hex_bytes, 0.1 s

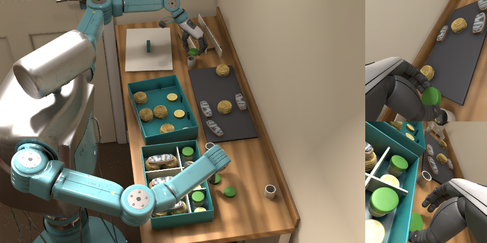R 112 1346 1079, 0 100 0, 23 0 97, 52, tips 15 13 125, 21 80 125, 4 80 125. L 48 1290 1677, 0 100 -1, -93 1 37, 35, tips 15 -22 124, 21 -72 125, 4 -72 125. Base. Camera 1386, 0 71 70, 100 0 0

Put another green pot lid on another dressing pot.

80080080080080080075A8008008008008008008008008007D182A8097FF7FA7F2C97800800800800800800800800800800800800
